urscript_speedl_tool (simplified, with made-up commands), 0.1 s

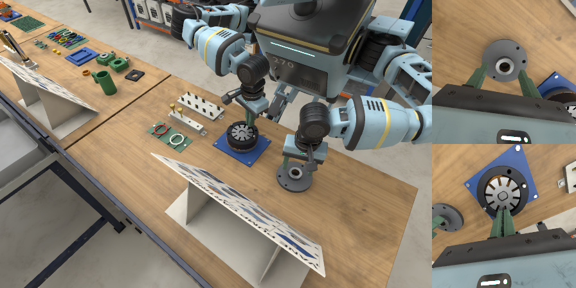R 76 601 582, 0 100 0, -56 0 83, 3. L 211 645 413, 0 100 -1, -94 0 35, 66. Base. Camera 1522, -5 77 63, 100 7 0

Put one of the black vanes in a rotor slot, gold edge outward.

right: speedl(in_tool([0.002, 0.009, 0.002, 0.00, 0.00, 0.08]), a=5)
right: rq_move(255)
left: speedl(in_tool([0.000, 0.000, 0.000, 0.00, 0.00, 0.00]), a=5)
left: rq_move(102)
set_base([0.000, 0.000, 0.00])
